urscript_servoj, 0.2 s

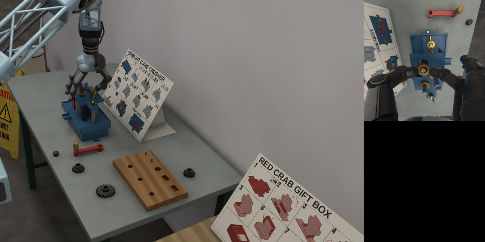R joints -19 56 38 86 -40 52 -104, 625 514 199, 1 0 -100, -99 11 -1, 23, tips 0 -26 158, 30 95 176, 0 20 161, -30 96 176. Torso joints 596. Base. Camera 86 -879 973, 51 69 -52, 83 -54 10
servoj([-0.3238, 0.9688, 0.6620, 1.5002, -0.7012, 0.9104, -1.8203])
rq_move(217)
set_thumb([0.000, -0.026, 0.158])
set_index([0.030, 0.095, 0.176])
set_middle([0.000, 0.020, 0.161])
set_ring([-0.030, 0.096, 0.176])
set_torso([0.596])
set_base([0.000, 0.000, 0.0000])

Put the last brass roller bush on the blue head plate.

servoj([-0.3255, 0.9750, 0.6571, 1.5024, -0.7060, 0.9016, -1.8175])
rq_move(242)
set_thumb([0.000, -0.016, 0.153])
set_middle([0.000, 0.005, 0.153])
